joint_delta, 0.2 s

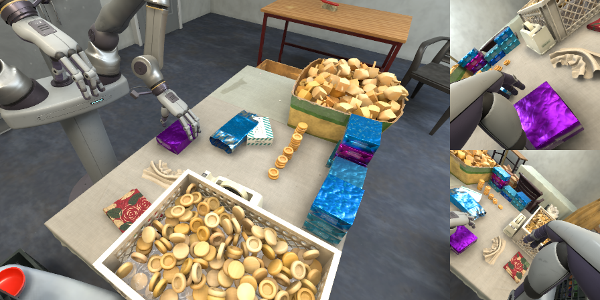R joints -38 23 102 -36 35 30, 503 0 331, 0 0 -100, 89 46 0, 106, tips 16 -12 136, 28 115 137, 6 116 138, -18 116 134. L joints 12 36 137 -153 45 151, 503 258 47, 8 3 -100, -94 -32 -8, 106, tips 17 20 132, 29 -122 133, 5 -123 134, -18 -123 130. Camera 1157 -66 657, -54 46 -70, 62 78 4

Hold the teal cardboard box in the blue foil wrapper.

L478452505549464464500t500500499i500500500m500500500r500500500
